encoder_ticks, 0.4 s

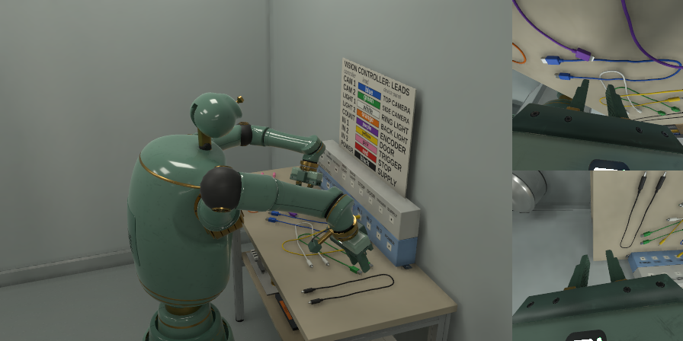R joints 32 132 -29 127 135 -47 10, 409 -429 1017, 41 10 -91, -24 97 0, 31. L joints 94 44 -87 91 144 -109 -62, 488 189 878, -33 -27 -90, 60 -80 1, 32. Torso joints 237. Base. Camera -136 -1414 1766, 25 88 -40, 96 -28 -3
2414,3547,1724,3494,3583,1510,2162,31,3122,2546,1057,3085,3688,812,1348,32,237,0,0,2048

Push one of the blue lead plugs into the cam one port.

2413,3547,1723,3494,3582,1511,2162,31,3135,2534,1026,3124,3741,643,1151,30,238,0,0,2048
